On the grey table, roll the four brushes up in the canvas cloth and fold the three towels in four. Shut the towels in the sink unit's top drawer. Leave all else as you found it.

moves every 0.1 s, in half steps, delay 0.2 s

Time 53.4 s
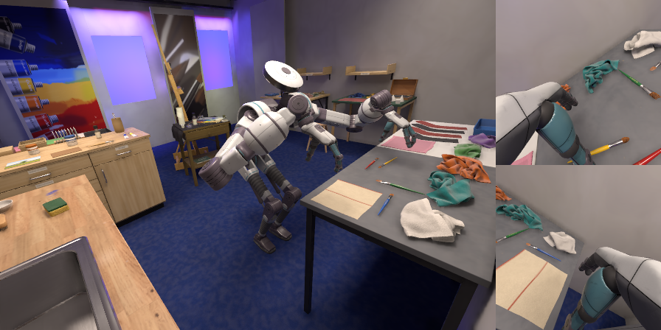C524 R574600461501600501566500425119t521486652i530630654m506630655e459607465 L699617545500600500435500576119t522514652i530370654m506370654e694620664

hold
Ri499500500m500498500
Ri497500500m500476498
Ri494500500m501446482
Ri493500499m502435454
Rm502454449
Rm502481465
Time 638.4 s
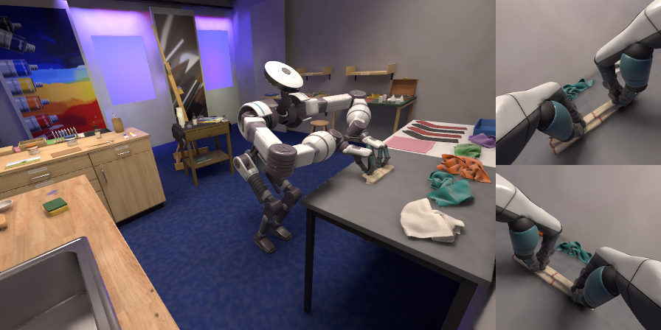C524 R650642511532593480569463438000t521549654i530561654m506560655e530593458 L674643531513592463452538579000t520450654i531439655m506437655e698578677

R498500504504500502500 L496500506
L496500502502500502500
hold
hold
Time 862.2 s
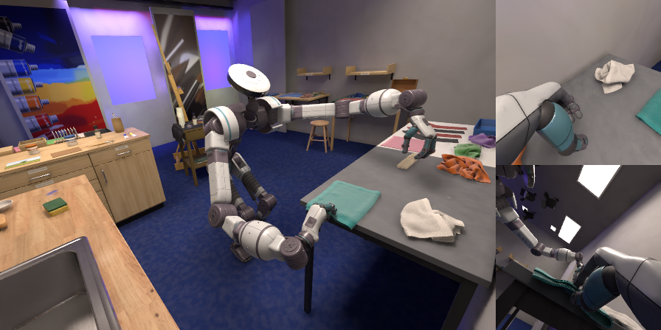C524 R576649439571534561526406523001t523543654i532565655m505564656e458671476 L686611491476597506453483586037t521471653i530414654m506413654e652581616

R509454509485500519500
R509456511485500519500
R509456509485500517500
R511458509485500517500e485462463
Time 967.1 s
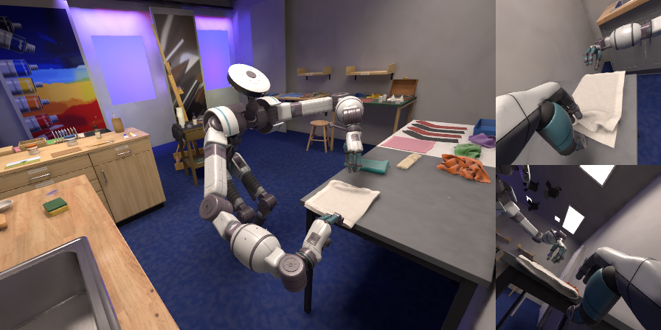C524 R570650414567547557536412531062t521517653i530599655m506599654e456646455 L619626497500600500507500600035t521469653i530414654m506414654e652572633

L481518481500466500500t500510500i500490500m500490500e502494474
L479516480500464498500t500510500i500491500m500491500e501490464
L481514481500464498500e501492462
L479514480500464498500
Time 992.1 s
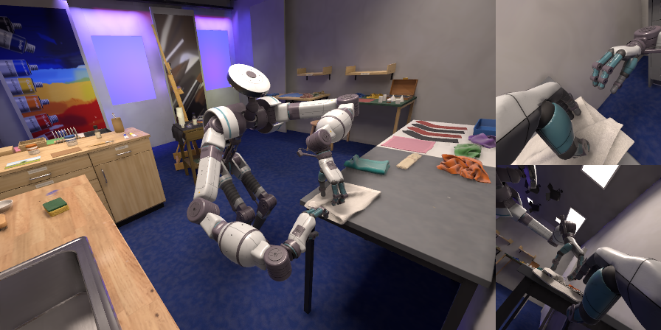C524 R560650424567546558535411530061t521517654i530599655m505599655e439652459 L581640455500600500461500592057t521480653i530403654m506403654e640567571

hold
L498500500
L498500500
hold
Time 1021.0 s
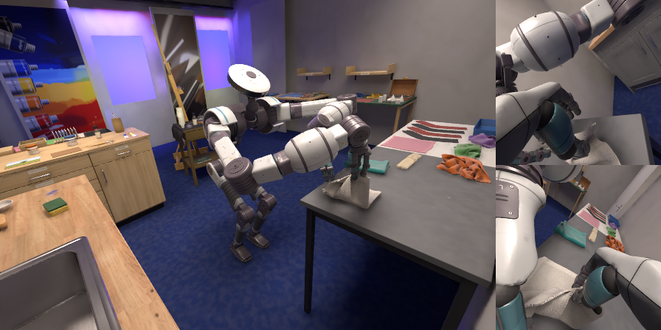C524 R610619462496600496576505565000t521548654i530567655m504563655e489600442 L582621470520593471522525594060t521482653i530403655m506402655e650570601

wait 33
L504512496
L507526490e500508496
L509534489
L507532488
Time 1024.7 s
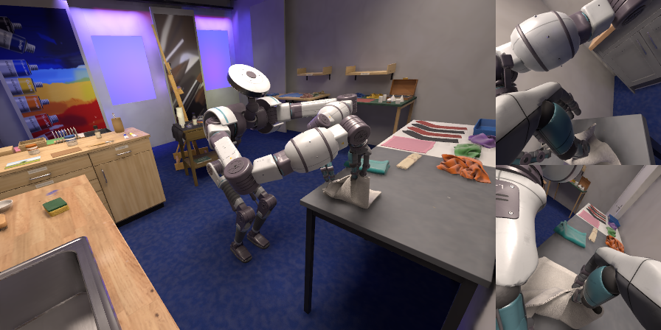C524 R610619462496600496576505565000t521548654i530566655m504563655e489600442 L583622470521593471522525594060t521482653i530403655m506402655e650571600

L507534490
L509534491
L509532491
L507530490
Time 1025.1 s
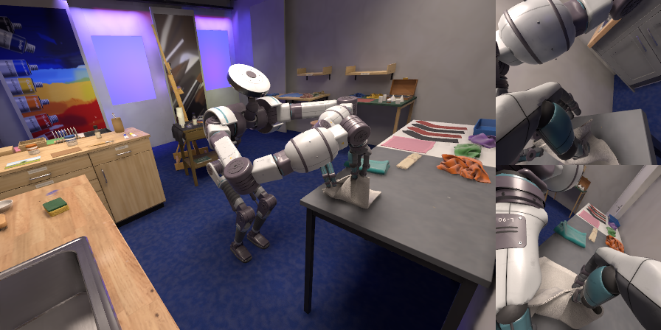C524 R610619462496600496576505565000t521548654i530566655m504563655e489600442 L584628467520593471522525594060t521482653i530403655m506402655e650574599

L502518494
hold
L500500500
hold
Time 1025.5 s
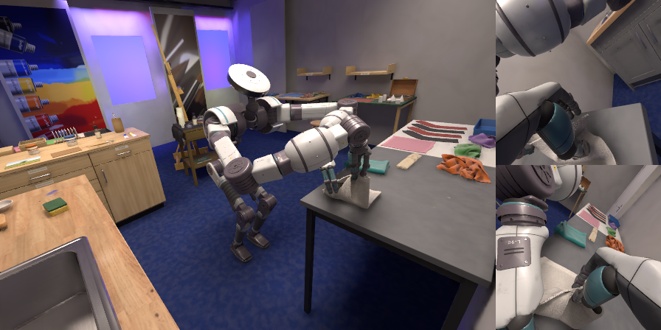C524 R610619462496600496576505565000t521548654i530566655m504563655e489600442 L586634466520593471522525594060t521482653i530403655m506402655e650578598

hold
Lt500498500i500502500m500502500
Lt500495500i500505500m500505500
Li500505500m500505500
Lt500496500i500506500m500505500
Lt500496500i500506500m500505500
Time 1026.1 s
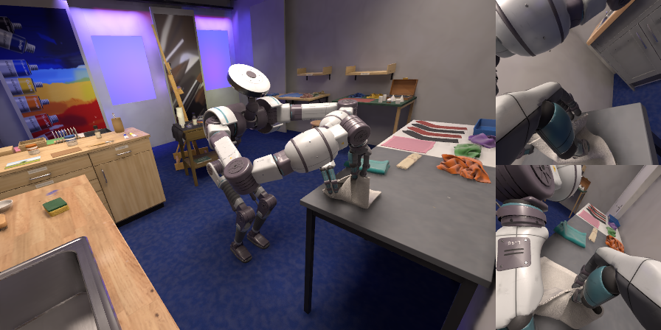C524 R610619462496600496576505565000t521548654i530567655m504563655e489600442 L586634466520593471522525594053t521479653i530406655m506405654e650578598

Lt500496500i500506500m500505500
Lt500496500i500506500m500505500
Lt500496500i500506500m500505500
Lt500495500i500506500m500505500
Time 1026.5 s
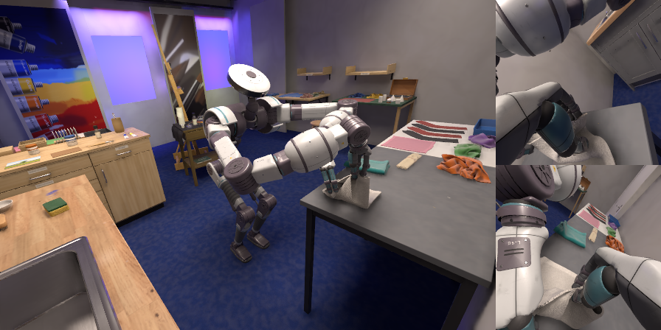C524 R610619462496600496576505565000t521548654i530567655m504563655e489600442 L586634466520593471522525594040t521474653i530414655m506412654e650578598

Lt500495500i500506500m500505500
Lt500495500i500506500m500505500
Lt500495500i500506500m500505500
Lt500495500i500507500m500505500
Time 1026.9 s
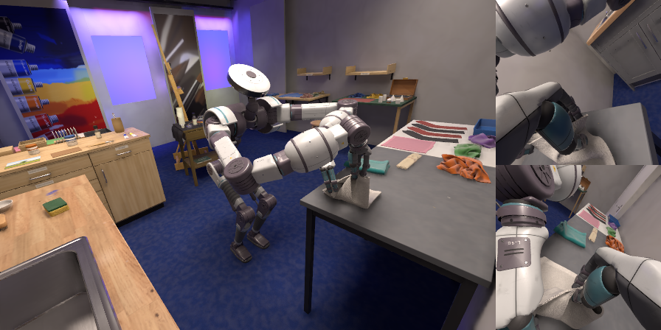C524 R610619462496600496576505565000t521548654i530566655m504563655e489600442 L586634466520593471522525594029t522469653i530421655m506418655e650578598

Lt500495500i500507500m500505500
Lt500494500i500507500m500505500
Lt500494500i500507500m500505500
Lt500494500i500507499m500505500
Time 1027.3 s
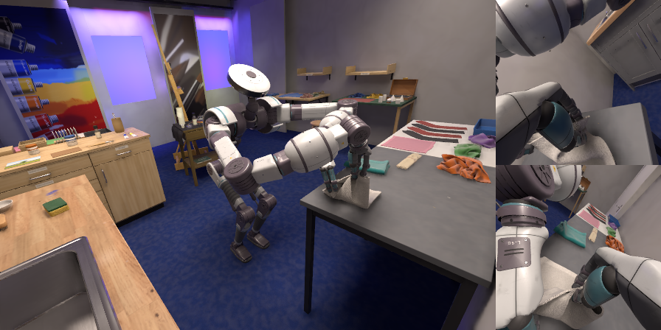C524 R610619462496600496576505565000t521548654i530566655m504563655e489600442 L586634466520593471522525594016t522463654i529429655m506425655e650578598

Lt500494500i500507499m500505500
Lt500494500m500505500
Lt499493499m500505500
Lt499492499m500505500
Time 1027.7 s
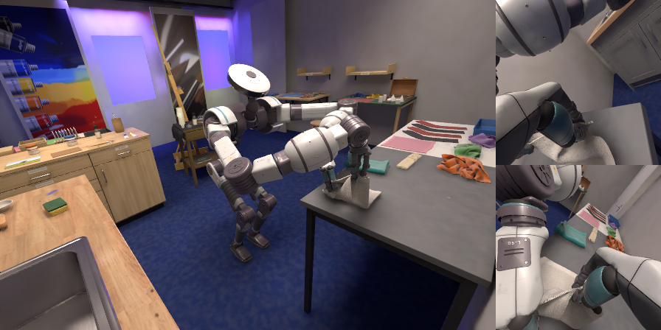C524 R610619462496600496576505565000t521548654i530566655m504563655e489600442 L586634466520593471522525594003t522457654i530436655m506431655e650578598

Lt500497499m500506500
Lt500493498i500506498m500502499
Lt501486496i500510497m500503498
Lt501480494i499514495m500505497
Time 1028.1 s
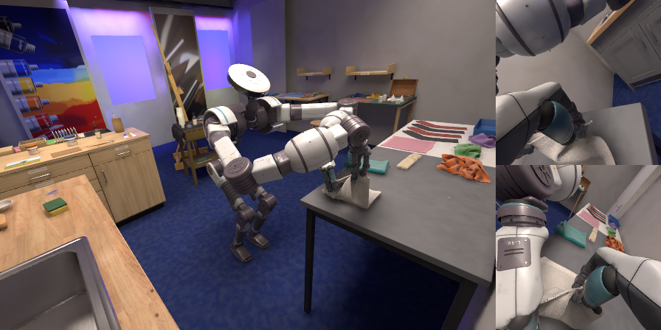C524 R610619462496600496576505565000t521547654i530566655m504563655e489600442 L586634466520593471522525594001t521457654i530435656m506436656e650578598

Lt502478493i499515495m500506497
hold
hold
hold
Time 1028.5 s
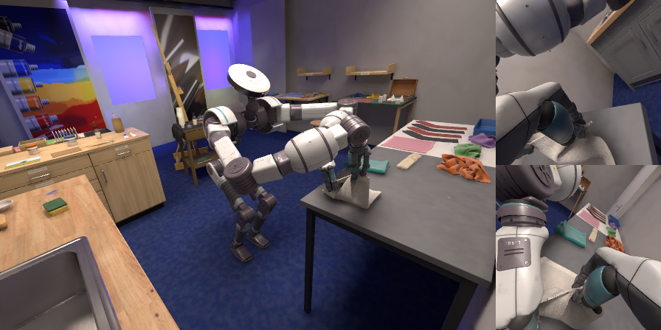C524 R610619462496600496576505565000t521547654i530566655m504563655e489600442 L586634466520593471522525594000t522455654i531436655m505436655e650578598

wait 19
L505492510498510502500
R502500502 L508484523498522502500e509478547
R504500504500500502500 L512480531498528502500e508468555
R504500504 L510480531498528502500e506468553
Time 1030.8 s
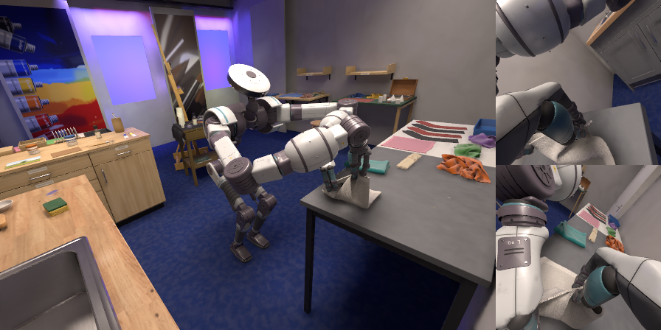C524 R610619461496600496576505565000t521548654i530566655m504563655e489600442 L586634466520593470525525594000t522455654i531436655m505435655e650578600

R502502502498500502500 L510482531496526502500e503470548
R502502502 L510482529496526502500
R504504504498500502500 L512486527498526504500
R508502507498500504500 L516488523498526504500
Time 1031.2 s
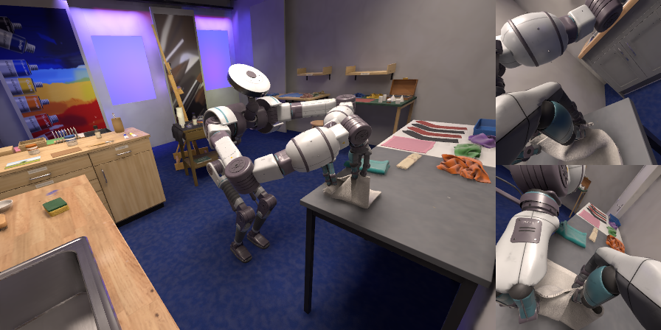C524 R611619462495600496576507565000t521548654i530566655m504563655e490600443 L588630472513593464542527587000t522455654i531436655m505435655e652572611

R510506507498500504500 L518490521496526504500
R510506507496500504500 L518490521496524504500
R508506507496500504500 L517490519496524506500
R508504507496500504500 L517492519496524506500
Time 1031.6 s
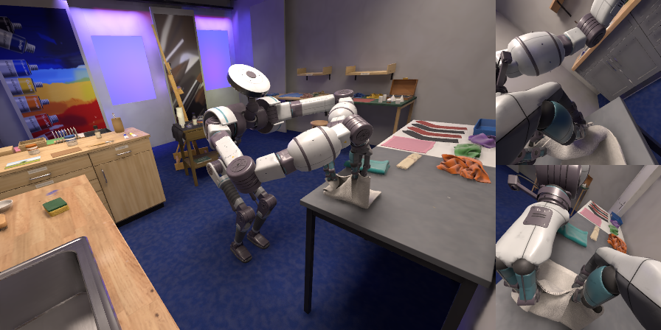C524 R612620463493600494575509565000t522548654i530567655m504563655e492599443 L590627477504592460557530576000t522455654i531436655m505435655e652566619

R508506507498500504500 L517492521496524504500
R510506507498500504500 L517492519496524504500e502548522
L509494513496516504500
L502500504498506502500
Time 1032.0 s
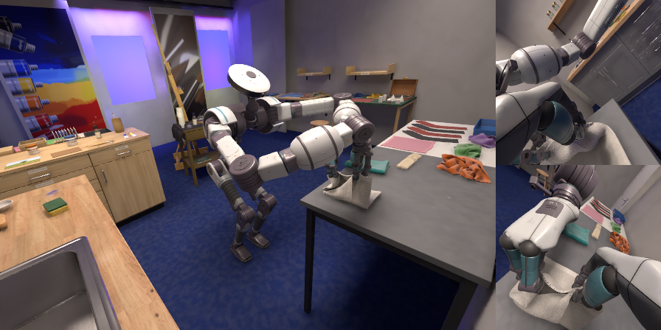C524 R613621465490599492575513565000t522548654i530567655m504563655e496598444 L594625482494590457569535563000t522455654i531436655m505435655e652576627

R498500500
hold
hold
L502500500
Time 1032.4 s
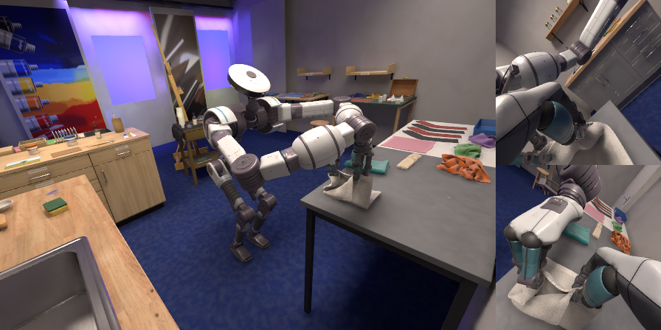C524 R614621465489599491575514565000t522548654i530567655m504563655e496598444 L594625483490589456572537559000t522455654i531436655m505435655e653577628

hold
hold
hold
hold
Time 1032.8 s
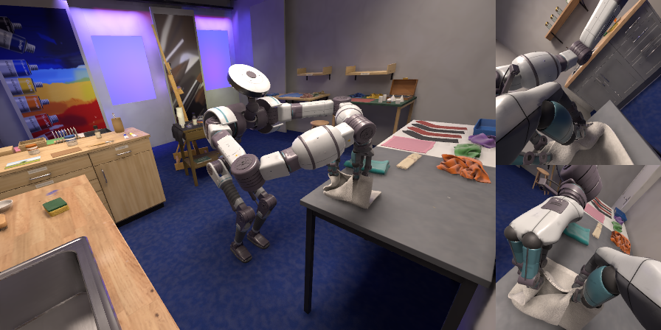C524 R614621465489599491575514565000t522548654i530567655m504563655e496598444 L595625483491589456572537559000t522455654i531436655m505435655e653577628

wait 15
R504502502 L507500509498504502500
R506502504498500502500 L515502517496506504500
R508504507 L518504521496506504500
R508502507498500504500 L518506521496506504500
R506504504 L517504521496506504500
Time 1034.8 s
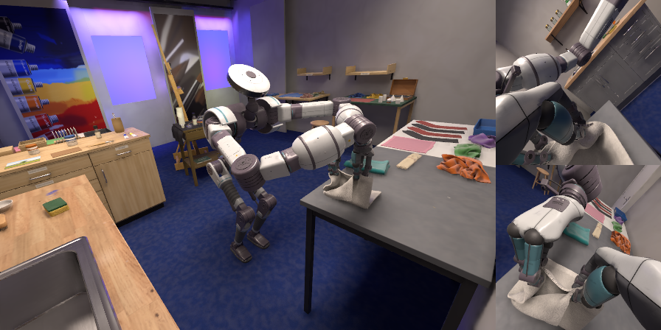C524 R614622465489599490575515565000t522548654i530566655m504563655e497598445 L596625485488589455573539557000t522455654i531436655m505435655e652581631

R506504504498500502500 L517506521496506506500
R508506507496500502500 L519512519496506506500
R509506509496500504500 L521520518495506508500e496526524
R509508509 L521522518493506508500
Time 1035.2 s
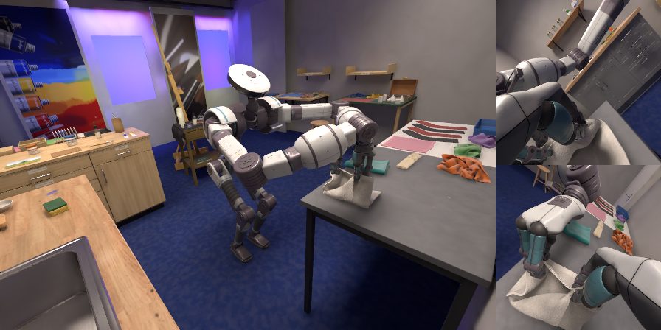C524 R616623466487599489575517564000t522548654i530566655m504563655e499597446 L600626489483587453574543553000t522455654i531436655m505435655e652587637

R508508507498502504500 L521522518493506508500
R506508504496502504500 L521522518493506508500
R508506507496500504500 L519520515496506506500
L511514511498504504500
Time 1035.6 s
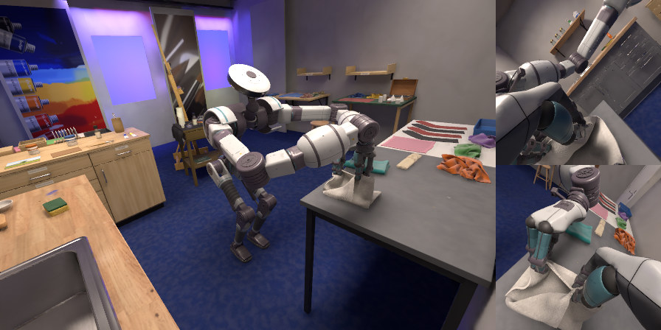C524 R617624468484598487574520564000t522548654i530566655m504563655e502597447 L604630493477583450573549547000t523455654i531436655m505435655e651594641

R502502502
hold
hold
L500500500
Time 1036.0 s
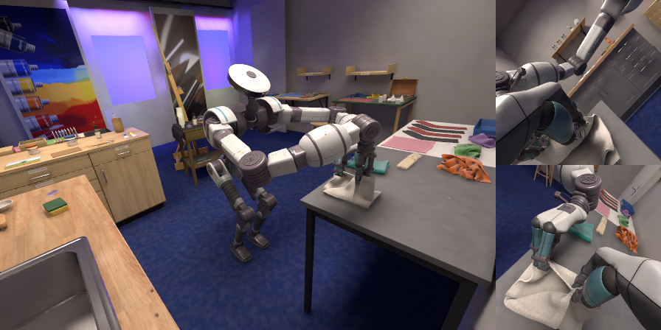C524 R618625469483597485574522563000t522548654i530566655m504563655e503596447 L606632495474582449573551545000t522455654i531436655m505435655e650596642

hold
hold
R500500498
hold
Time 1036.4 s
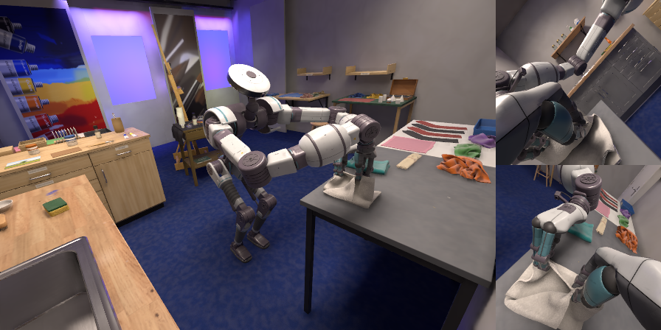C524 R618625469483598485574522563000t522548654i530566655m504563655e503596447 L606632495474582449573551545000t523455654i531436655m505435655e650596642

hold
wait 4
R509512509496500506500 L504506504498500502500
R521526520489500513500 L509514509496500504500
R528534526487500515500e549480522 L513518511496502506500
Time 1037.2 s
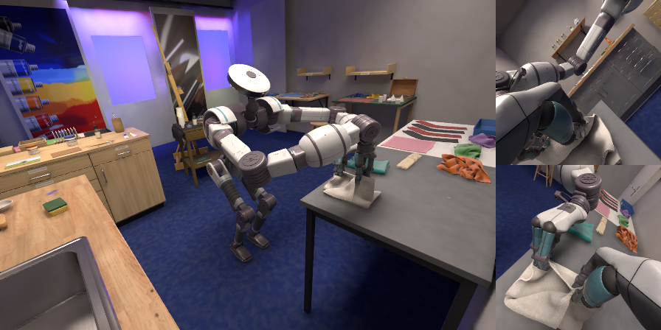C524 R618625468483597485574523563000t522548654i530566655m504563655e504596448 L606632495474582449573551545000t522455654i531436655m505435655e650596643

R528532526487500515500e548482524 L513518511496502506500
R524532522487500515500 L509518509496502504500
R524530522487500513500 L509518509496502504500
R523526520489500511500 L507516509496502504500e493524510
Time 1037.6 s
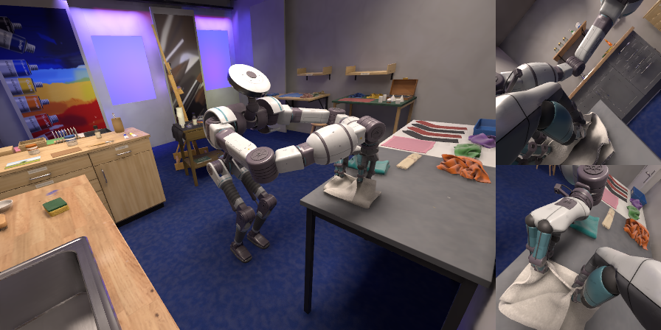C524 R623632473472593477571536561000t522547654i530566655m504562655e514593453 L608636497470579447572555542000t523454654i531436655m505435655e649600645

R519524517491500509500 L508514507498500504500e493526508
R515522515491500507500 L506514504498500502500e494524506
R515520515493500508500 L506514504498500502500e494522506
R515518515493500508500 L506514506498500502500e494522506
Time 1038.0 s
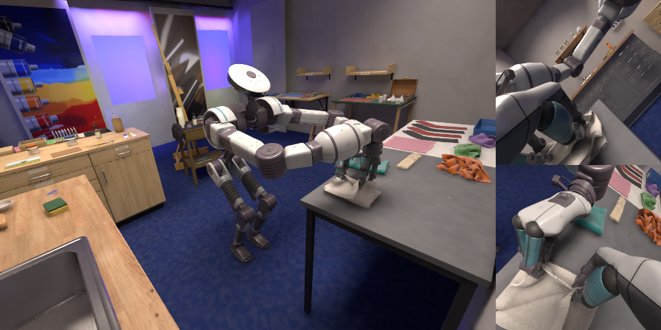C524 R626636476466589471568545558000t522548654i530566655m504562655e521592457 L609639498468578446571558541000t523454654i531436655m505435655e648604647

R515520515493500508500 L506514506498500502500e494522506
R509514509494500506500 L504508504
hold
hold
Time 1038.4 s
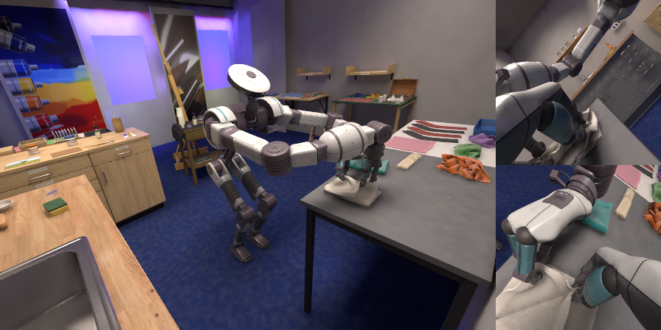C524 R629641479460585466565552555000t522548654i530566655m504562655e527592462 L610642499467576444570559539000t523454654i531436655m505435655e647609648

hold
hold
hold
hold
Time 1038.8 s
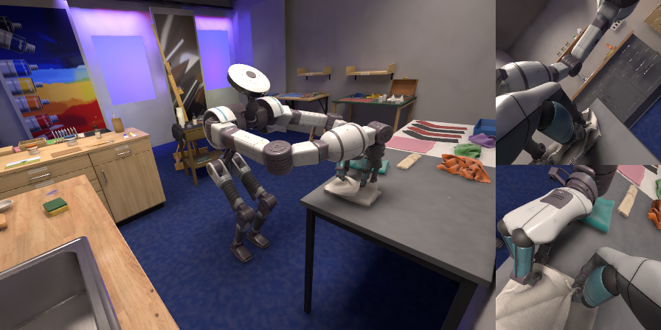C524 R629641479460585465564553555000t522548654i530567655m504562655e527592462 L610642499467576444570559539000t523454654i531436655m505435655e647609648

L500500500
hold
Rt503533486i499480491m502490494 Lt501480494i498514495
Rt502520492i499490495m502498497 Lt500489496i498506497m501500498
Rt500501497i500504498m501510499 Lt499501498i499491500m501491499
Rt499489499i500512500m501514500 Lt499508499i499492498m500487499
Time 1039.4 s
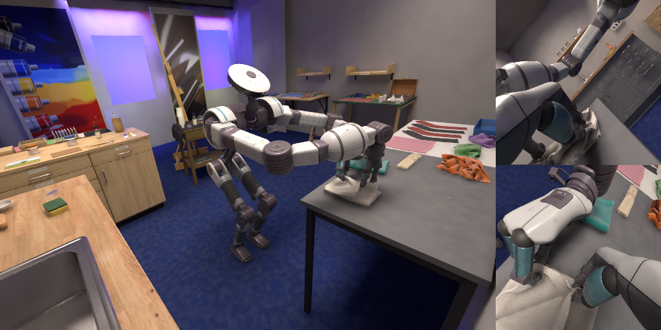C524 R630641479460585465564553555000t522548654i530567655m505563655e527592462 L610642499467576444570559539000t522454654i531435656m505434655e647609648

Rt499487500i500511500m500515500 Lt499510500i500486499m500488500
Ri500509500 Li500490500m500494501
Rt500496500i500503500m500503500 Lt500503500i500495500
Ri500500501
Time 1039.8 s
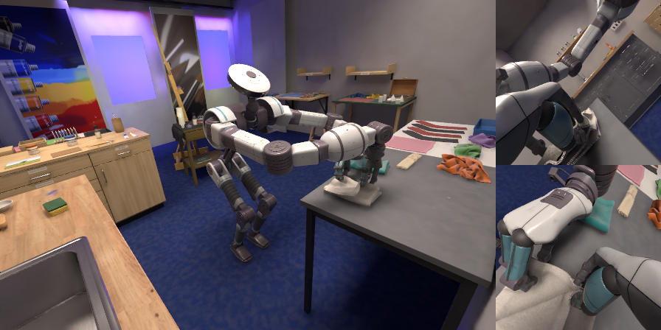C524 R630641479460585465564553555021t521538653i530579654m506579654e527592462 L610642499467576444570559539019t521462653i530423654m506421654e647609648

Rt500501500i500499500 Li500501500
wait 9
R508498507 L508498507
R515498513 L513496513
R519498515 L519496517
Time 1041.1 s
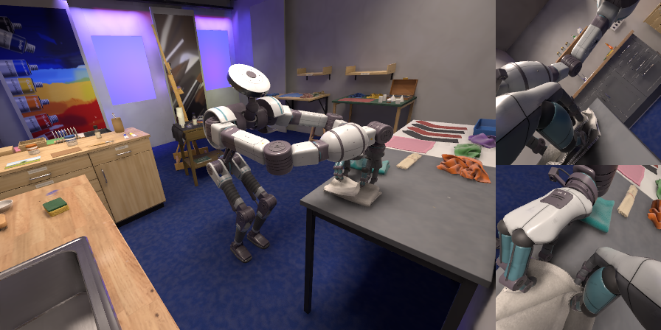C524 R630641479460585465564553555023t521537653i530579654m506580654e527592462 L610642499467576444570559539021t521463653i530422654m506421655e647609648

R517498515 L517498517500502502500
R517498513 L517498517
R515496513 L517494517502500500500
R511486509504500496500 L519484519504494498500
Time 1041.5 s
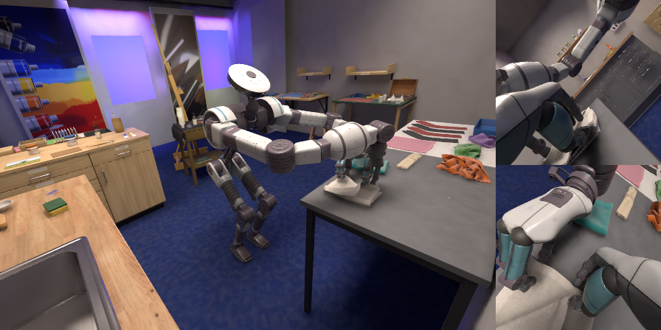C524 R633640482460585465564553555023t521537653i530579654m506580654e531591465 L614641503466576444570560539021t521463653i530422654m506421655e646608651

R506476502506500494500 L517474521508490497500
R502470498507500492500 L514468523510488497500
R502470498507500492500 L514468523510488497500
R502470498507500492500 L516470523508488497500e498462530
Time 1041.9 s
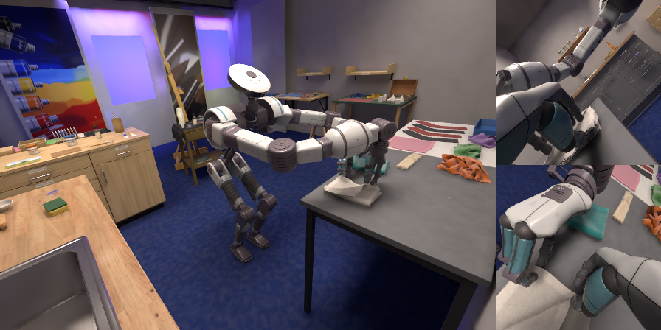C524 R636637484462587468566550557023t521537653i530580654m506580654e532591466 L618637507470579446569557545021t521463653i530422654m506421655e646603657

R502474498505500492500e491488489 L517472521508490497500
R502484498 L511482515506494498500
hold
R500502500502500500500
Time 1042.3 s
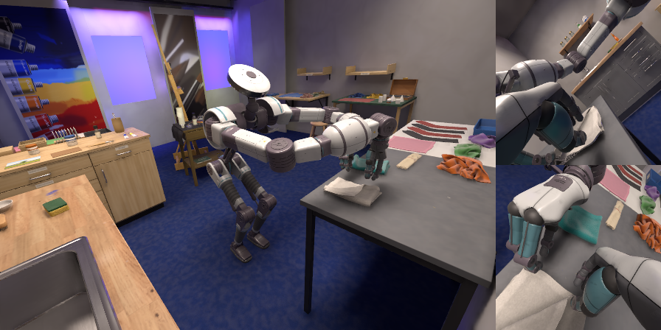C524 R636632484466590471568545558023t521537653i530580654m506580654e530590464 L621632511475582448566553553021t521463653i530422654m506421655e645598662

hold
R498500498t500502500m500499500
R483496489507500492500t500505500i500496500m500496500 L504496506502496500500
R466494477515500483500m500496500 L509496515506492500500
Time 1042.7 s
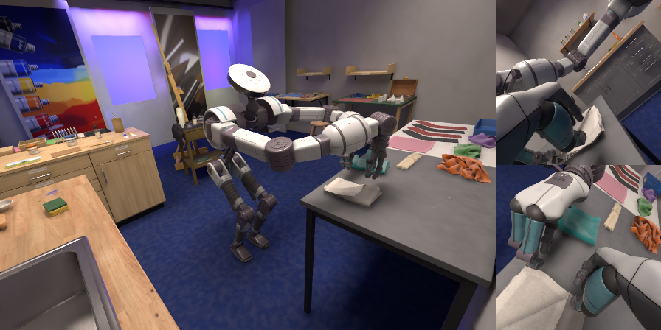C524 R636631483467590472568544559022t521537653i530580654m506580654e530589463 L621632512476583449566552554021t521463653i530422654m506421655e645597662

R454492469520500477500t500504500i500496500m500495500 L511496517508490501500
R454490469520500477500t500504500i500496500m500495500 L509496517508490501500
R456492471520500477500t500504500i500496500m500495500 L509496517506488500500
R456494473520500479500i500496500e419538460 L513496519506488500500
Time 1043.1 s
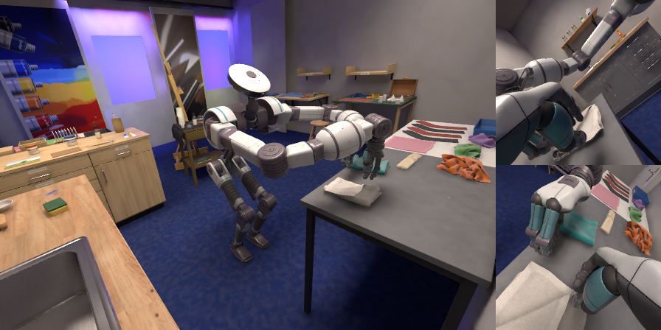C524 R630630479478596481573529562012t521542653i530575654m506575654e515596454 L623631515478585451563550559021t521463653i530422654m506421655e644594666

R456494473520500479500t500503499i500498500m500499500 L511498519506490500500
R456494471520500479500t501509497i500495498m500497499 L511496517508490501500
R458502473520500479500t501500500i500499500m500500501 L519496515508490503500
R460508475520500479500t500503499i500497499m500499499 L525496516508490505500
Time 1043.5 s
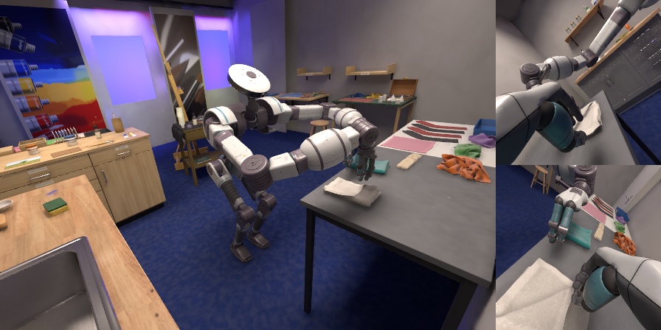C524 R623629475492599492575511565005t521546653i530571654m506571654e503602448 L625630518481586453558548566021t521463653i530422654m506421655e643593670

R462514477520500479500t500507498i500495499m500498499 L531498516508490507500
R461516479520500479500t499497501i500501501m500501500 L531498516510490507500
R461516479520500479500t500498501i500502501m500500501 L529498516510492507500
R461516479520500479500t500495502i500502501m500501501e430550501 L527496514508492507500
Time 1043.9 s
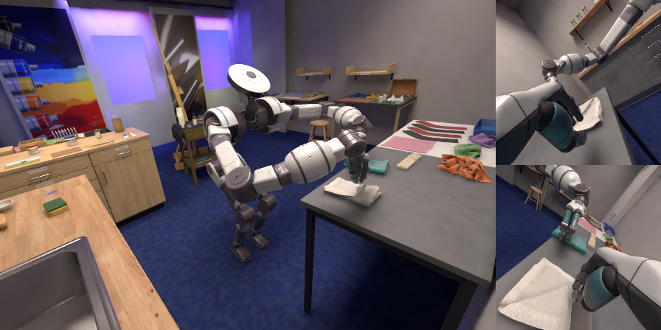C524 R615630471508600506575490565000t522551651i530567653m506569653e487613445 L630630522482588457552546572021t521463653i530422654m506421655e641591673

R461516479520500477500 L529496514508490507500
R463514479518500479500 L527496514508490505500
R477510486511500487500 L517498509506494502500
R492504495 L508500505
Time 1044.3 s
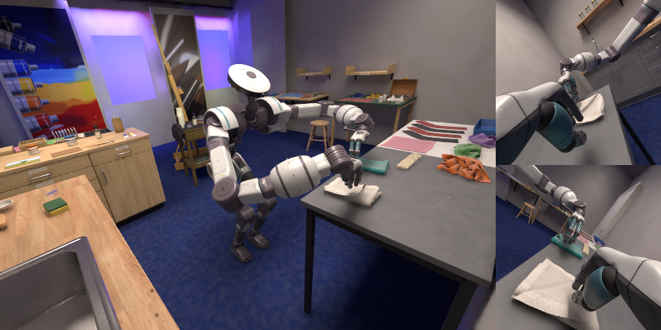C524 R607633467525594521572467562003t521546653i530570655m506570654e469627445 L637629526480590461543543579021t521463653i530422654m506421655e640589676

hold
hold
R508506497
R517514493
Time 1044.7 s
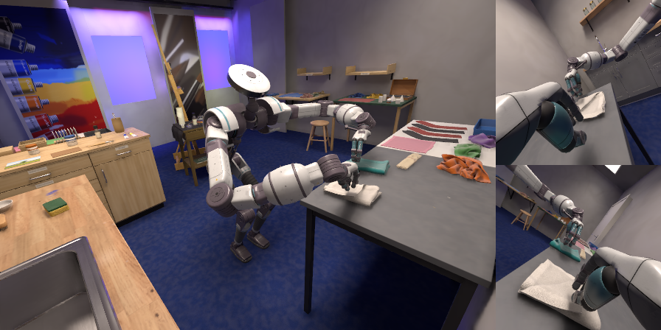C524 R605634466529593524570462561003t521546653i530570655m506570654e467629446 L638629527480591463542542581021t521463653i530422654m506421655e640589676

R521518491
R521516491
R512514495
R506516498
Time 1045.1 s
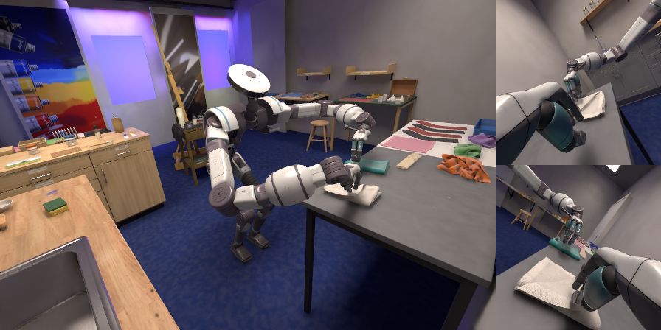C524 R608636464529593524570462561003t521546653i530570655m506570654e470629447 L638629527480591463542542581021t521463653i530422654m506421655e640589676

R502516502
R500514504
R501510512
R501504520
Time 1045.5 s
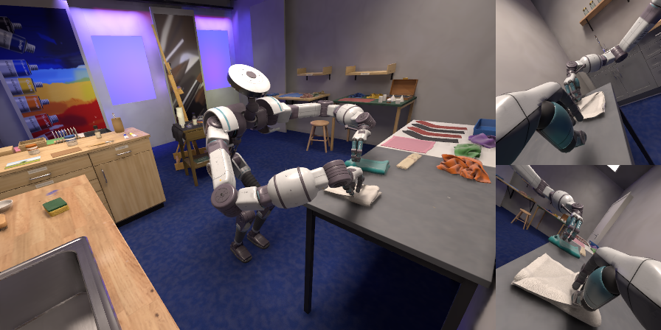C524 R609639464529593524570462561003t521546653i530570655m506570654e472631447 L638629527480591463542542581021t521463653i530422654m506421655e640589676

R500502526
R500502526
R502502526e498498500
R502500526
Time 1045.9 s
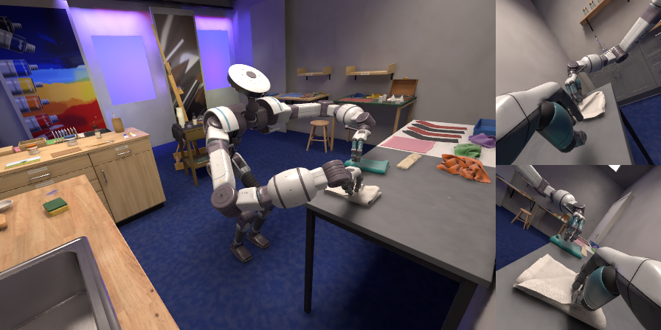C524 R609641468529593524570463561003t521546653i530570655m506570654e471632448 L638629527480591463542542581021t521463653i530422654m506421655e640589676

R500500528
R500502532
R502502532t500500499
R502500532
